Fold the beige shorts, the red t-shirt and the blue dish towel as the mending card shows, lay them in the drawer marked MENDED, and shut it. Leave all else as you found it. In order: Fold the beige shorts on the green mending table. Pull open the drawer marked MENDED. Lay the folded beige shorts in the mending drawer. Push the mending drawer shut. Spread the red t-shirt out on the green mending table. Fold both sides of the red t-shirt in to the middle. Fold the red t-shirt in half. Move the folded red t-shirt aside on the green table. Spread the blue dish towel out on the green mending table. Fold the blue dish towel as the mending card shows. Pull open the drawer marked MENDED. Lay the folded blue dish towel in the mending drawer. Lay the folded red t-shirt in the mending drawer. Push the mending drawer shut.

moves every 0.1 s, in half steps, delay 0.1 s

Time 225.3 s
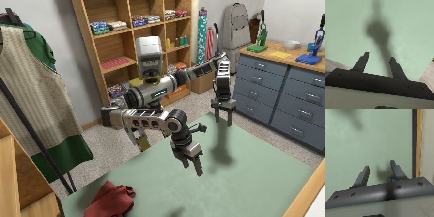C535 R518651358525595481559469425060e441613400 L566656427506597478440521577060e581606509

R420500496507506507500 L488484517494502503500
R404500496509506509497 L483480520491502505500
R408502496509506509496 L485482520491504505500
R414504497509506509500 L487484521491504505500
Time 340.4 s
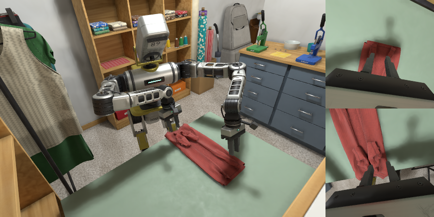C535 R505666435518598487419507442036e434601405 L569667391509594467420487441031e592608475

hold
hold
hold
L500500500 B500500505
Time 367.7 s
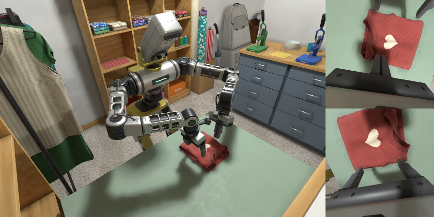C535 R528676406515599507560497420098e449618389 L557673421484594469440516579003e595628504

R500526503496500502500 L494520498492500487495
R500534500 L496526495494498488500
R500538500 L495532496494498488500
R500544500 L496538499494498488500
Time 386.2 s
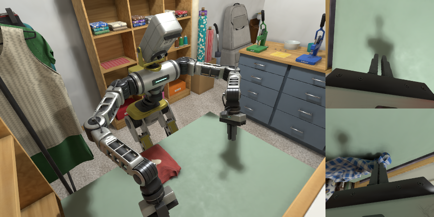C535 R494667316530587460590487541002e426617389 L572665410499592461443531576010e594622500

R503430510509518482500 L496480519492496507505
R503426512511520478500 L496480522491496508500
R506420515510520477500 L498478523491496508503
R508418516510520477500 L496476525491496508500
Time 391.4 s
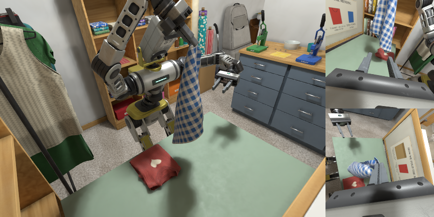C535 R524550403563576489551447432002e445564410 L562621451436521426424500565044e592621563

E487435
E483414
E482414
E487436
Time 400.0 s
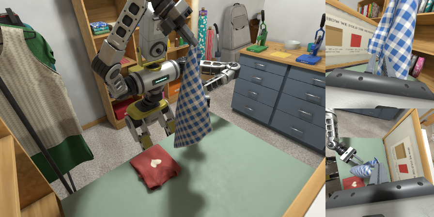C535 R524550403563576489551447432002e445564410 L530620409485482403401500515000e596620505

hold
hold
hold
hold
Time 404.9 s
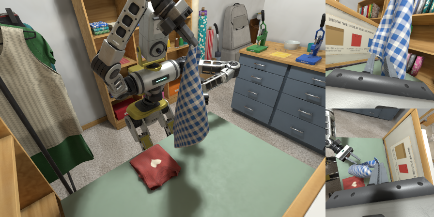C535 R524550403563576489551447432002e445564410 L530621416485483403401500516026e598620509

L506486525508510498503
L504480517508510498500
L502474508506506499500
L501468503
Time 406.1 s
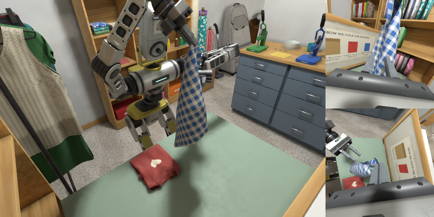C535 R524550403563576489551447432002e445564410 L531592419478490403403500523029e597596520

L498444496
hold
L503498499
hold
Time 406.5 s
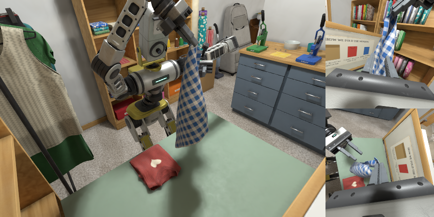C535 R524550403563576489551447432002e445564410 L531582419478490403403500523029e594587523

hold
hold
hold
hold
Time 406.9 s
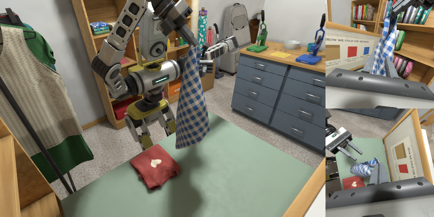C535 R524550403563576489551447432002e445564410 L531582419478490403403500522029e594587523

hold
hold
hold
hold
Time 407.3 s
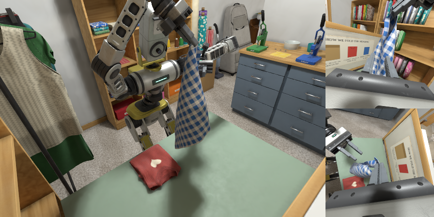C535 R524550403563576489551447432002e445564410 L531582419478490403403500522029e594587523

hold
hold
hold
hold
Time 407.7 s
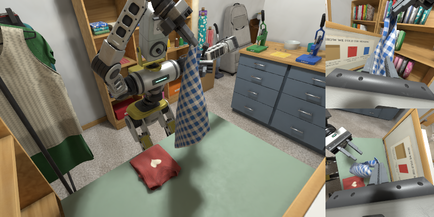C535 R524550403563576489551447432002e445564410 L531582419478490403403500522029e594587523

hold
hold
hold
hold
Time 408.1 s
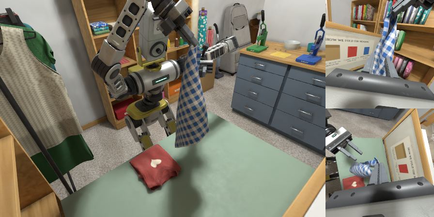C535 R524550403563576489551447432002e445564410 L531582419478490403403500522029e594587523

hold
hold
hold
hold
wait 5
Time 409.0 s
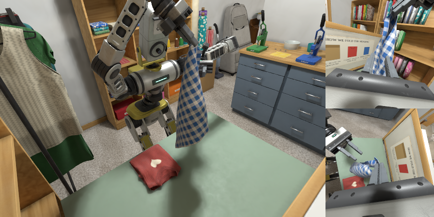C535 R524550403563576489551447432002e445564410 L531582419478490403403500522029e594587523

hold
hold
hold
hold
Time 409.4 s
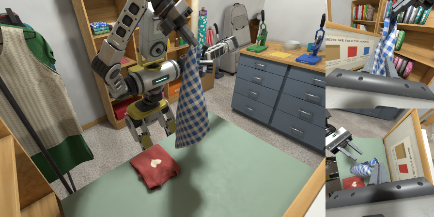C535 R524550403563576489551447432002e445564410 L531582419478490403403500522029e594587523

L498498499500498500496
L499486494500490500500
L497472489502482501500
L497468486503478499500
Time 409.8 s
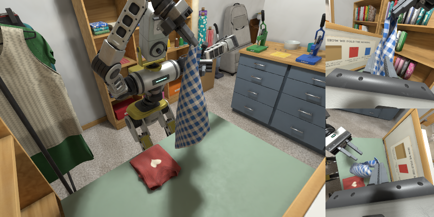C535 R524550403563576489551447432002e445564410 L530580418482490402402500518025e593585522

L495470485503476499495
L498478485501476498500
L498484485500478500500
L499490483500486500500
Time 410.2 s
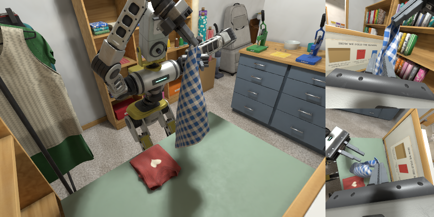C535 R524550403563576489551447432002e445564410 L530575415499491400400500501020e586575516

L498494480500494500500
L500498477
L500498477
L500498477
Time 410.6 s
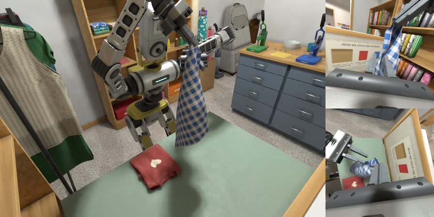C535 R524550403563576489551447432002e445564410 L529573410504491400400500496020e583572511

L501498475
L502500473
L502500473
hold
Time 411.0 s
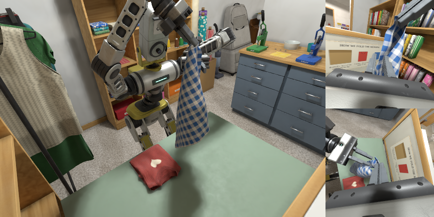C535 R524550403563576489551447432002e445564410 L530573405504491400400500496020e582572508

L500500496
hold
hold
hold
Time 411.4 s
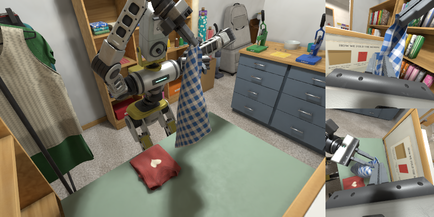C535 R524550403563576489551447432002e445564410 L530573403504491400400500496020e581573506

hold
hold
hold
hold
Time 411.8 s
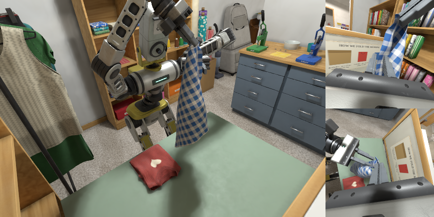C535 R524550403563576489551447432002e445564410 L530573403504491400400500496020e581573506

hold
hold
hold
hold
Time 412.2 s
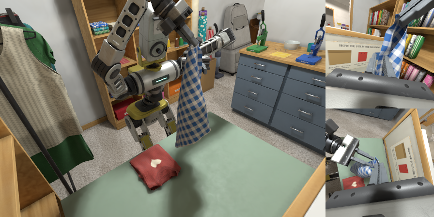C535 R524550403563576489551447432002e445564410 L530573403504491400400500496020e581573506

hold
hold
hold
hold
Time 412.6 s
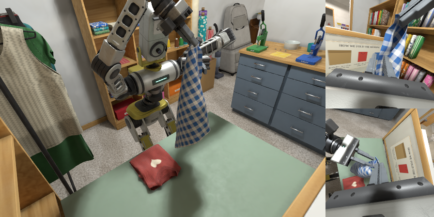C535 R524550403563576489551447432002e445564410 L530573403504491400400500496020e581573506

hold
hold
hold
hold
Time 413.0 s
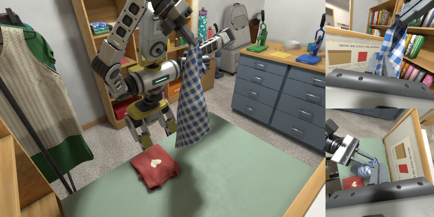C535 R524550403563576489551447432002e445564410 L530573403504491400400500496020e581573506

hold
hold
hold
hold
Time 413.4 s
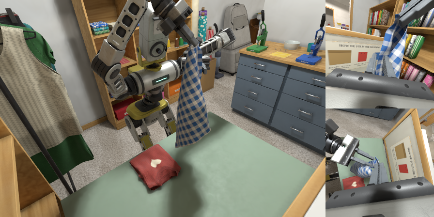C535 R524550403563576489551447432002e445564410 L530573403504491400400500496020e581573506

hold
hold
hold
L499510502500508500500
L496520502500516500497
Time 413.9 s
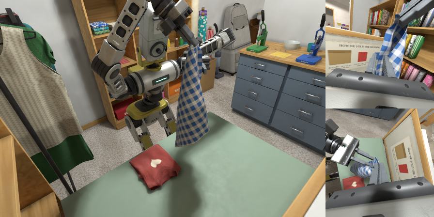C535 R524550403563576489551447432002e445564410 L530573403503491400400500497020e581573506

L498528503499520502500
L496530502497522501500
L497530501498522499500
L499532502498520499500
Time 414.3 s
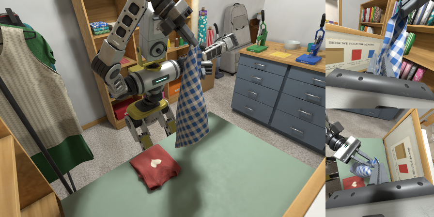C535 R524550403564576489551447432002e445564410 L529579404488490401401500512017e587580508

L498534503497514501500
L498536503499510502500
L499538502499508502500
L499540502497508501500
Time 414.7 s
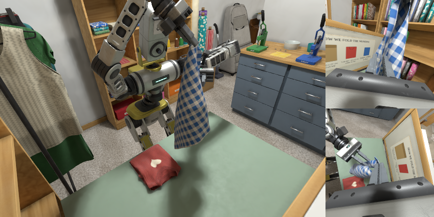C535 R524550403564576489551447432002e445564410 L529586404479489403402500522017e592589508

L498544503497508501500
L501546503497506501500
L501548503497506501500
L499546502497506501500
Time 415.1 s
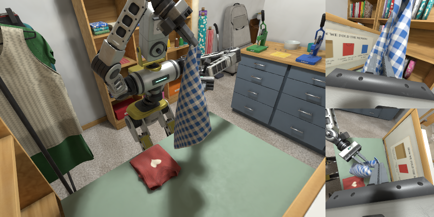C535 R524550403564576489551447432002e445564410 L529596405474487404404500526017e595599508

L499530502
L500510500500502500500
hold
hold
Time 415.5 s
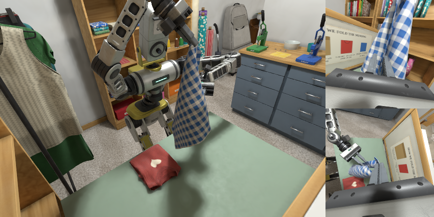C535 R524550403563576489551447432002e445564410 L529601405471486405404500529017e596606507

hold
hold
hold
hold
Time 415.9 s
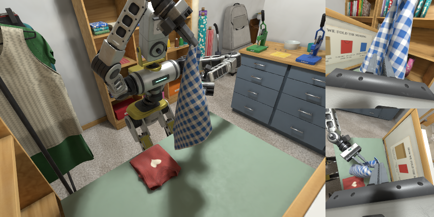C535 R524550403563576489551447432002e445564410 L529601405471486405404500529017e596605507

hold
hold
hold
hold
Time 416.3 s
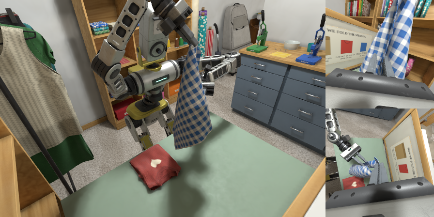C535 R524550403563576489551447432002e445564410 L529601405471486405404500529017e596605507

hold
hold
hold
hold
hold
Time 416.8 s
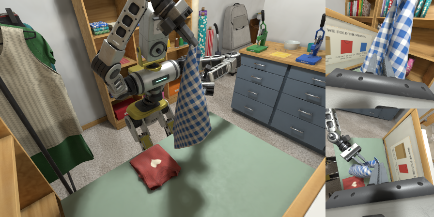C535 R524550403563576489551447432002e445564410 L529601405471486405404500529017e596605507

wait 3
L502524501
L502548501e504538498
L502556501497502501500e502544497
L502548501e503548499
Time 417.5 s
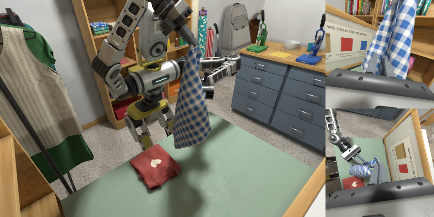C535 R524550403563576489551447432002e445565410 L529607405471486405404500529017e597609507

L502544501e503544499
L501538503497500501500e498536499
L499532502e498532499
L500526500
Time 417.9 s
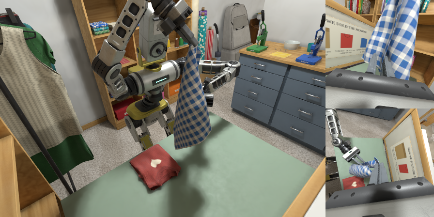C535 R524550403563576489551447432002e445565410 L529616406471484406405500530017e597618507

L500518500499502502500
L499512502499502502483
L497506501
L497504501
